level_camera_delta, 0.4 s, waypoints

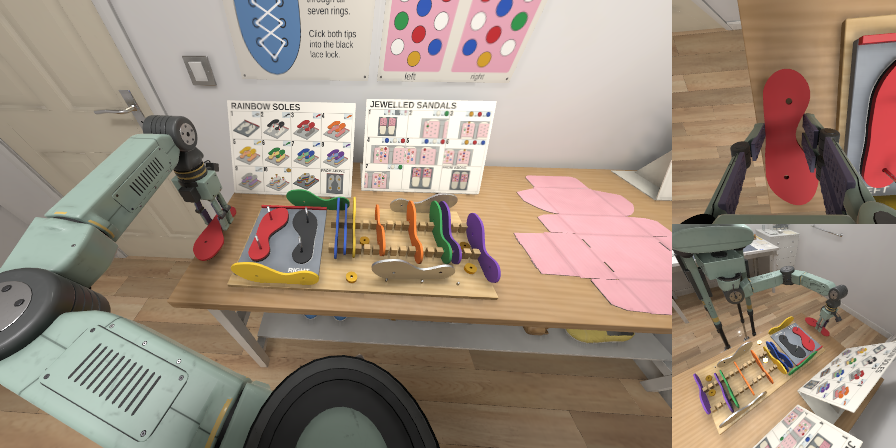R -338 439 457, 0 100 0, 99 0 -14, 46. Base. Head 3 45. Camera 497, 0 71 71, 100 0 0

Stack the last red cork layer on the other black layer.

R522420495500529500491 B500500500
